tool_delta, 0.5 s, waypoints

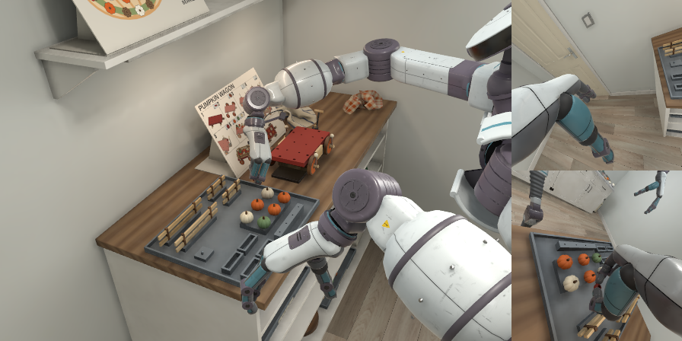R -50 800 1219, -26 96 -5, 18 0 -98, 3, tips 24 40 133, 27 71 136, 9 55 82. L 28 629 575, -1 100 0, 100 1 8, 119, tips 21 14 152, 30 -130 154, 6 -130 154. Base. Camera 897, -3 53 85, 100 6 0

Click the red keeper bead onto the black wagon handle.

R579404462496501486497t501505498i501496498m500500500 L500500500500500500500
